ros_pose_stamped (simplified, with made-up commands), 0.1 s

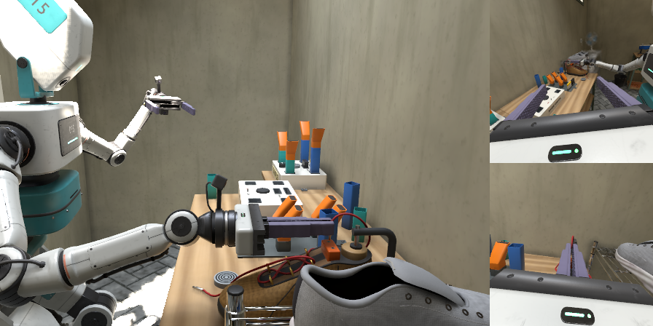R 706 -515 173, 99 -13 0, -13 -99 0, 5. L 439 274 323, 32 -94 -15, -94 -33 7, 128. Base. Camera 445 -1091 431, 18 96 -22, 98 -18 1
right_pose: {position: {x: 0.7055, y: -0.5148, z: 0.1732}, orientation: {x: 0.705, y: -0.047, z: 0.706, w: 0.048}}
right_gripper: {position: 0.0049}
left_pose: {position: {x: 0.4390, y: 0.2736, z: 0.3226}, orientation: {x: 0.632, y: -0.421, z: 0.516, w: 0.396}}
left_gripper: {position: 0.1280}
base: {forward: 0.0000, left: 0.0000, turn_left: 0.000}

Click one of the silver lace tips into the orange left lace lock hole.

right_pose: {position: {x: 0.7045, y: -0.5146, z: 0.1723}, orientation: {x: 0.708, y: -0.047, z: 0.703, w: 0.048}}
right_gripper: {position: 0.0005}
base: {forward: 0.0001, left: 0.0000, turn_left: 0.000}
